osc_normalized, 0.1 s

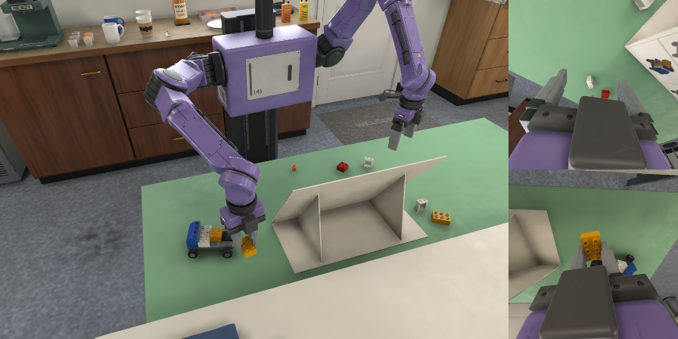R 632 -291 124, 1 0 -100, 14 -99 0, 31. L 450 320 161, 0 0 -100, 39 -92 0, 94. Base. Camera 1169 -444 787, -75 26 -62, 35 94 -3

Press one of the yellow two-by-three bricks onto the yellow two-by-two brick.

[-0.093, -0.039, 0.002, 0.000, 0.001, 0.209, 0.59, 0.000, 0.000, 0.000, 0.000, 0.000, 0.000, -1.00, 0.000, 0.000, 0.000]
